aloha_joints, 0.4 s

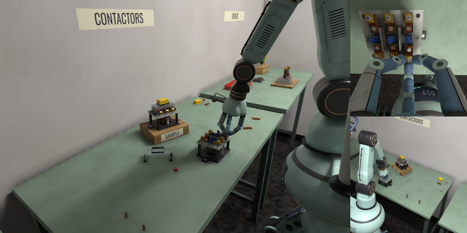R joints -12 3 146 -7 16 141, 289 63 96, 15 2 -99, -52 -85 -10, 5, tips 0 -13 146, 12 8 146, -4 2 145. Torso joints 286. Base. Camera 3 807 512, 54 -74 -41, -81 -58 -3
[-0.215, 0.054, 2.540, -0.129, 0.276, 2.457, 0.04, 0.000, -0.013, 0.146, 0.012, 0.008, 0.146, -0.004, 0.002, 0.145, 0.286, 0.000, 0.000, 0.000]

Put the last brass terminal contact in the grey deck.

[-0.227, 0.087, 2.548, -0.205, 0.235, 2.525, 0.00, 0.000, -0.004, 0.141, 0.002, -0.001, 0.139, 0.002, -0.001, 0.141, 0.286, 0.000, 0.000, 0.000]
